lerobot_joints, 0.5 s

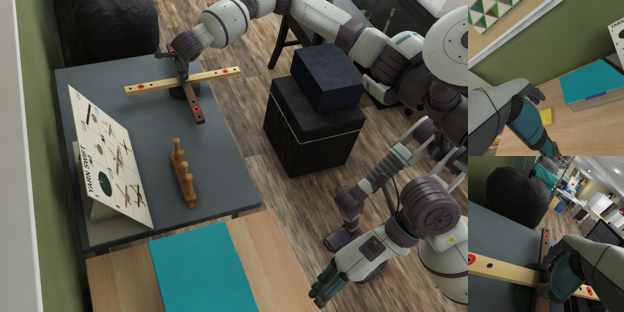R joints 150 82 -122 94 65 -109 127, 578 -747 79, -2 0 -100, -51 -86 0, 34, tips 22 30 153, 34 83 154, 8 87 154. L joints 110 41 -37 105 57 -111 41, 765 235 345, -1 0 -100, -100 0 1, 119, tips 22 14 152, 30 -130 154, 6 -130 154. Torso joints 332. Base. Camera 1218 364 1210, -40 -47 -78, -82 57 8
{"right_j1.pos": 150.5, "right_j2.pos": 82.3, "right_j3.pos": -122.0, "right_j4.pos": 93.8, "right_j5.pos": 64.8, "right_j6.pos": -109.1, "right_j7.pos": 127.4, "right_grip.pos": 29, "right_thumb_x.pos": 21.7, "right_thumb_y.pos": 30.3, "right_thumb_z.pos": 153.1, "right_index_x.pos": 33.8, "right_index_y.pos": 83.3, "right_index_z.pos": 154.4, "right_middle_x.pos": 8.2, "right_middle_y.pos": 87.0, "right_middle_z.pos": 154.2, "left_j1.pos": 110.0, "left_j2.pos": 40.9, "left_j3.pos": -37.0, "left_j4.pos": 105.3, "left_j5.pos": 57.3, "left_j6.pos": -110.6, "left_j7.pos": 40.9, "left_grip.pos": 100, "left_thumb_x.pos": 21.5, "left_thumb_y.pos": 13.6, "left_thumb_z.pos": 151.9, "left_index_x.pos": 29.9, "left_index_y.pos": -129.6, "left_index_z.pos": 153.6, "left_middle_x.pos": 5.8, "left_middle_y.pos": -130.1, "left_middle_z.pos": 154.5, "t1.pos": 332.1, "forward.pos": 0.0, "left.pos": 0.0, "turn_left.pos": 0.0}

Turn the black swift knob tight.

{"right_j1.pos": 149.3, "right_j2.pos": 99.2, "right_j3.pos": -113.9, "right_j4.pos": 107.1, "right_j5.pos": 52.8, "right_j6.pos": -78.1, "right_j7.pos": 68.8, "right_grip.pos": 30, "right_thumb_x.pos": 21.0, "right_thumb_y.pos": 30.1, "right_thumb_z.pos": 152.8, "right_index_x.pos": 33.8, "right_index_y.pos": 84.5, "right_index_z.pos": 154.6, "right_middle_x.pos": 8.8, "right_middle_y.pos": 86.2, "right_middle_z.pos": 154.4, "left_j1.pos": 110.0, "left_j2.pos": 40.8, "left_j3.pos": -37.0, "left_j4.pos": 105.3, "left_j5.pos": 57.2, "left_j6.pos": -110.5, "left_j7.pos": 40.9, "left_grip.pos": 100, "left_thumb_x.pos": 21.5, "left_thumb_y.pos": 13.6, "left_thumb_z.pos": 151.9, "left_index_x.pos": 29.9, "left_index_y.pos": -129.6, "left_index_z.pos": 153.6, "left_middle_x.pos": 5.8, "left_middle_y.pos": -130.1, "left_middle_z.pos": 154.5, "t1.pos": 332.1, "forward.pos": 0.0, "left.pos": 0.0, "turn_left.pos": 0.0}
